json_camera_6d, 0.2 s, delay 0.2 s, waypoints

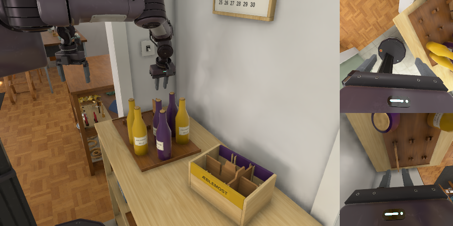R -43 -129 1185, -11 70 70, -91 21 -35, 31. L -414 -148 1072, 3 89 46, 98 8 -20, 110. Base. Camera 660, -3 -88 -47
{"right": {"position": [-0.043, -0.129, 1.185], "rotation": [0.391, 0.682, -0.619, -0.914, 0.209, -0.347], "gripper": 0.031}, "left": {"position": [-0.414, -0.148, 1.072], "rotation": [0.214, -0.458, 0.863, 0.977, 0.077, -0.201], "gripper": 0.110}, "base": [0.000, 0.000, 0.000]}

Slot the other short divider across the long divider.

{"right": {"position": [-0.052, -0.122, 1.208], "rotation": [0.422, 0.684, -0.596, -0.899, 0.230, -0.372], "gripper": 0.031}, "left": {"position": [-0.414, -0.148, 1.072], "rotation": [0.214, -0.457, 0.863, 0.977, 0.076, -0.202], "gripper": 0.110}, "base": [0.000, 0.000, 0.000]}
